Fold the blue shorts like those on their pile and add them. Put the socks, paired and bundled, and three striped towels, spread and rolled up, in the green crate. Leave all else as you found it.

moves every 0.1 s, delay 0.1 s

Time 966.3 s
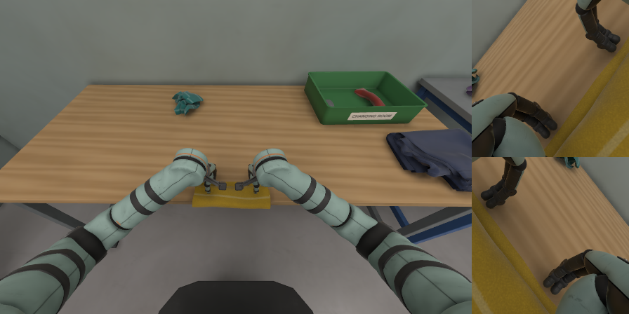C551 R514630329502599486486514598041t513513604i518565605m504566605e578607277 L477630329498599486486486402040t513487605i518434605m503435605e415607275 E500542

R500498504 L500498504
R500498504 L500498504
R500498505 L500498504
R500498505 L501498504
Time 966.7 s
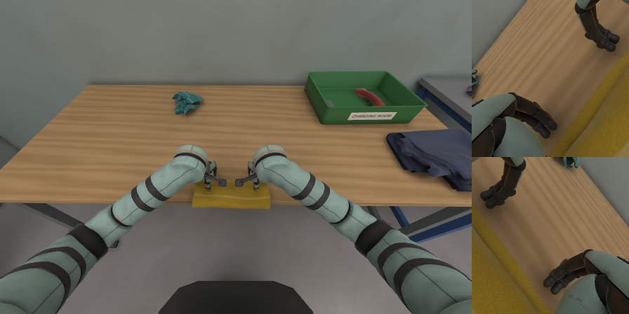C551 R514630331502599486486514598041t513513604i518565605m504566605e577606279 L477629331498599486486486402040t513487605i518434605m503435605e415607276 E500542

R500498503
R500498502 L500498501
hold
hold
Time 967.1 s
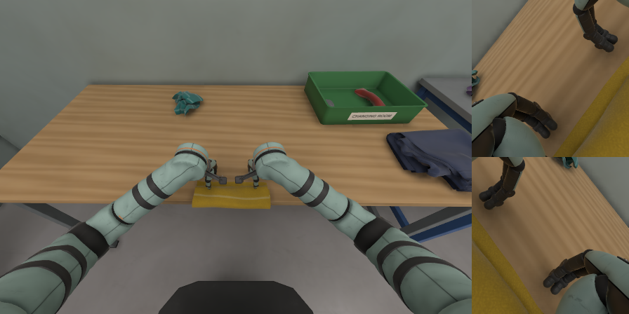C551 R514630333502599486486514598041t513513604i518565605m504566605e577606279 L478629332498599486486486402040t513487605i518434605m503435605e416606277 E500542

L500499499
hold
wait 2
R500495498502500500500t500496500i500504500m500503500 L500494498502499500500t500504500i500496500m500496500
R499490496504500501500 L500490497504499500500
